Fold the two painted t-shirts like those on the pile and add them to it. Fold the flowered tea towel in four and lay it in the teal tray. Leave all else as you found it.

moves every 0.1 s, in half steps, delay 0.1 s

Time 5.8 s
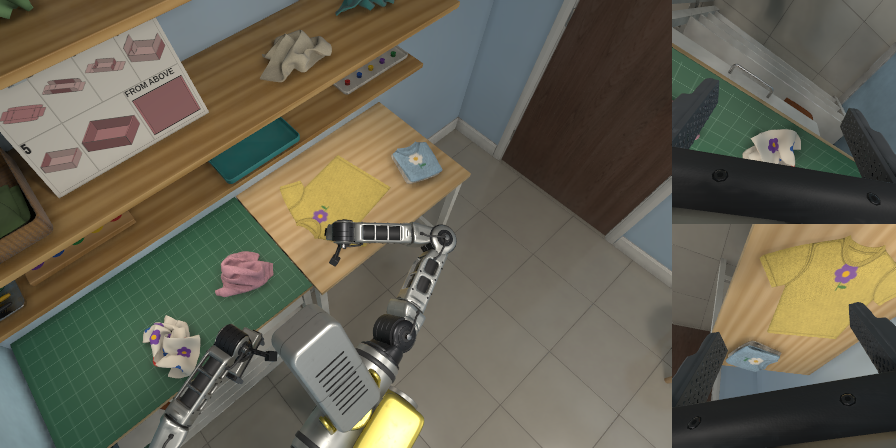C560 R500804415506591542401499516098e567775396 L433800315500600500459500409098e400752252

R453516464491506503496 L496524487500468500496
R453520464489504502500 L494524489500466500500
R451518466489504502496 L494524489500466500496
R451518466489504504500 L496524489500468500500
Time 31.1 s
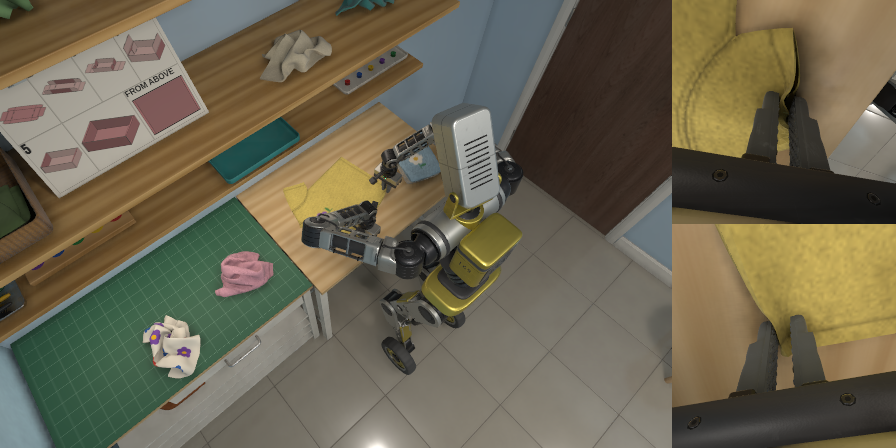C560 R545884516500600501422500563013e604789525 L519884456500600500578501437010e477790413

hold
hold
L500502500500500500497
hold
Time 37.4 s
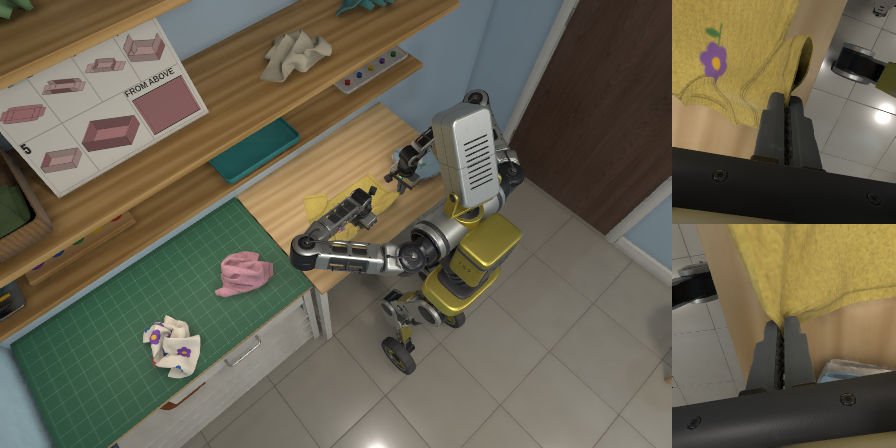C560 R556856494495600496429500571004e617771528 L515841448505599514571506430003e472768383

R508452475497502504500 L494444489509506497500
R503446480499502506500 L494442489509506495500
R501444482499504508500 L494442489509504495500
R501444482499504508500 L494442489509504497500
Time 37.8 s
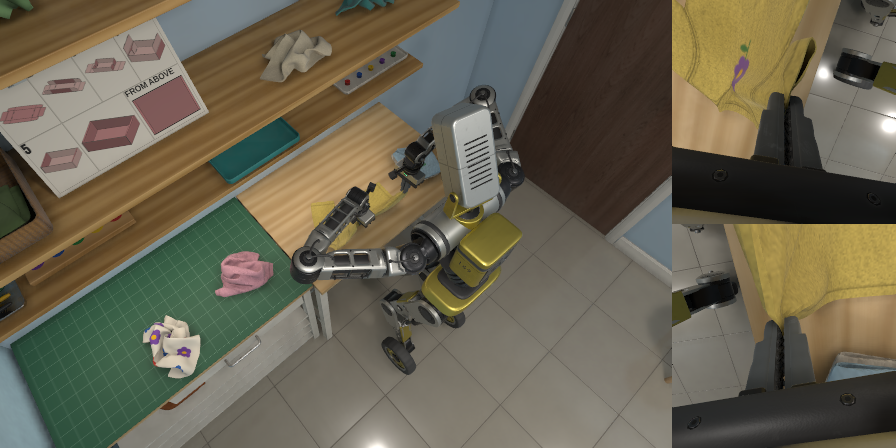C560 R558845489491599494431498572004e620766528 L513828445508597521568510428003e473766371

R501442484499504506500 L494442489509506497500
R499442484499504508500e515468492 L495442491509506495500
R499442484499502508500 L493442491511504496500
R501444484499502508500 L494440489511504498500
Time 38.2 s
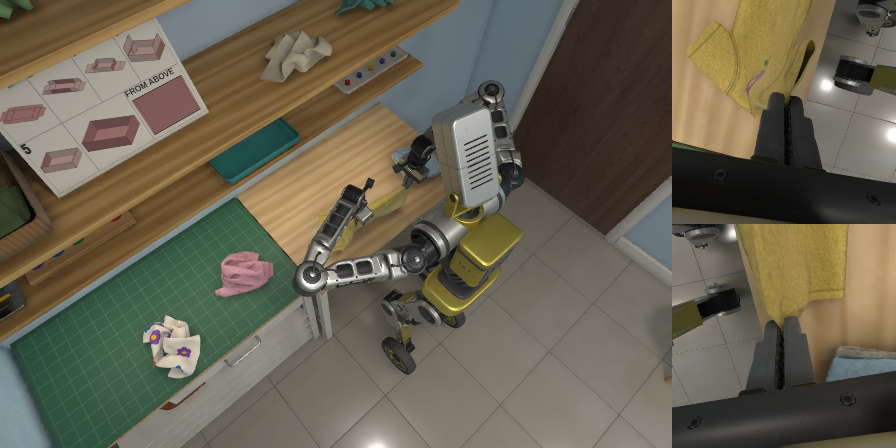C560 R558833485485599494433495574004e624760527 L512815443512595528566513426003e475766362

R501444484499504508500 L494440489509504497500
R500442486499504508500 L495442491509506495500
R498444488499502508500 L495446491509504495500
R498448489499500508500 L495448493509502495500
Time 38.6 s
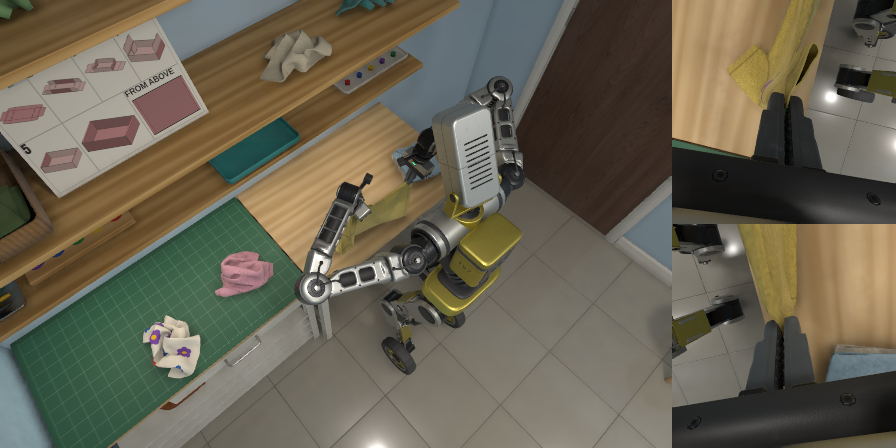C560 R558820481479597493435491576004e628755525 L511802440515593534564517425003e478767356

R497450491499498508500e518480491 L497448495509502497500
R497450493499498508500e518480491 L497448495509502497500e508492485
R495448493499500508500e515484492 L497448493509502495500
R495448493499500508500e515486494 L497448493509502495500
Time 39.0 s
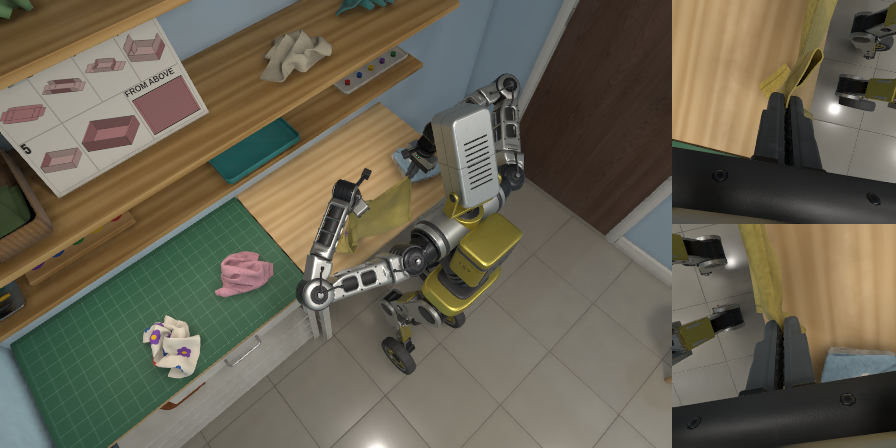C560 R557809479473596492436488575004e632751524 L510791439518590540563520425003e479766352

R497448493499500508500e515486492 L495448495509502495500
R497448493498498510500e515486492 L495448495511502496500
R497448493498498510500 L497448493511502498500
R497452493499500508500 L497452493509502497500
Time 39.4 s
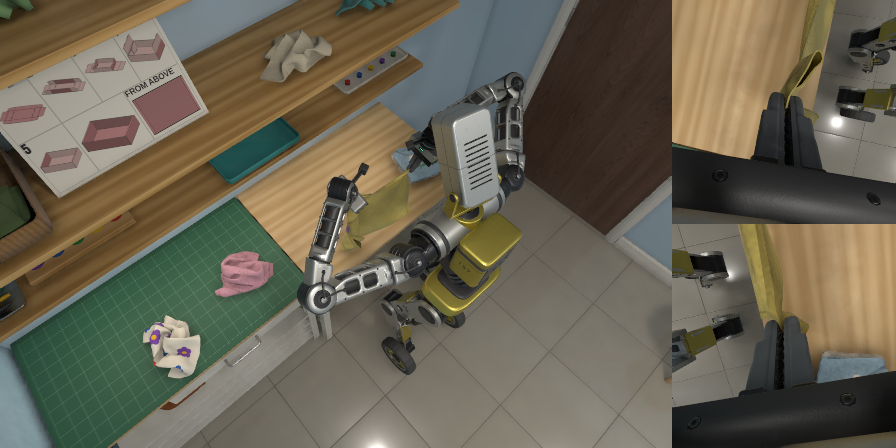C560 R557797478467594491436484575004e635748522 L509779438522586546563524426003e480765350

R499472496 L498470498
R498490500
hold
L500500500
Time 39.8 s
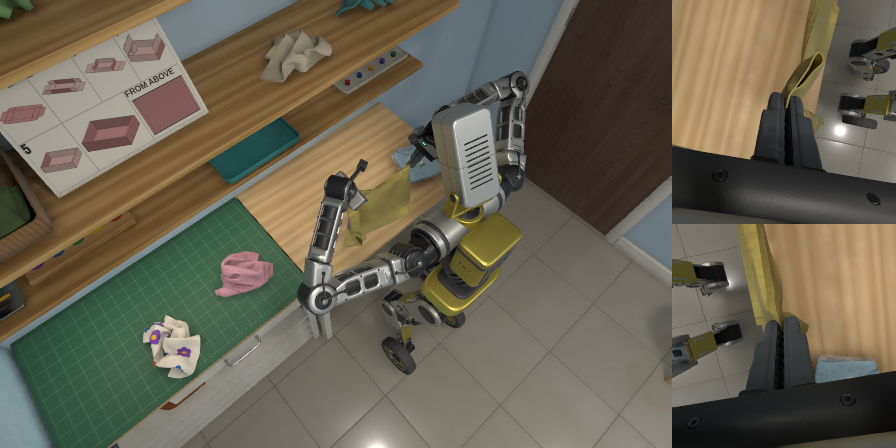C560 R556790477463593491437482575004e637746521 L508772437524584549563526426003e481764350

hold
hold
hold
hold
